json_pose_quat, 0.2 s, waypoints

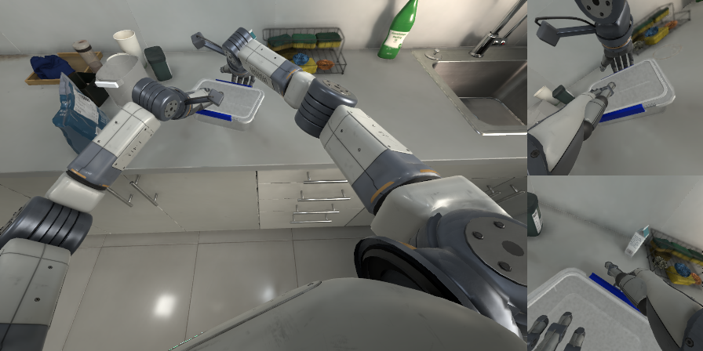R 692 -157 888, 11 23 -97, 85 -53 -3, 0, tips 67 90 86, 22 60 116, 5 61 123, -12 57 118, -31 53 101. L 572 -49 894, 8 -17 -98, -92 37 -14, 28, tips 55 -104 74, 27 -141 100, 5 -152 103, -17 -144 99, -40 -123 85. Camera 104 -26 1305, 49 -20 -85, -38 -93 0
{"right": {"position": [0.692, -0.157, 0.888], "rotation": [0.073, -0.867, -0.481, -0.106], "gripper": 0.000, "thumb": [0.067, 0.090, 0.086], "index": [0.022, 0.060, 0.116], "middle": [0.005, 0.061, 0.123], "ring": [-0.012, 0.057, 0.118], "little": [-0.031, 0.053, 0.101]}, "left": {"position": [0.572, -0.049, 0.894], "rotation": [0.012, 0.551, -0.829, 0.094], "gripper": 0.028, "thumb": [0.055, -0.104, 0.074], "index": [0.027, -0.141, 0.100], "middle": [0.005, -0.152, 0.103], "ring": [-0.017, -0.144, 0.099], "little": [-0.040, -0.123, 0.085]}}

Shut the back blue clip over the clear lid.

{"right": {"position": [0.696, -0.159, 0.896], "rotation": [0.064, -0.867, -0.482, -0.108], "thumb": [0.065, 0.090, 0.086], "index": [0.022, 0.060, 0.117], "ring": [-0.012, 0.058, 0.117], "little": [-0.031, 0.052, 0.101]}, "left": {"position": [0.571, -0.048, 0.890], "rotation": [0.020, 0.553, -0.829, 0.085], "gripper": 0.026, "thumb": [0.055, -0.104, 0.075], "index": [0.027, -0.143, 0.097], "middle": [0.004, -0.149, 0.107], "ring": [-0.018, -0.144, 0.099]}}
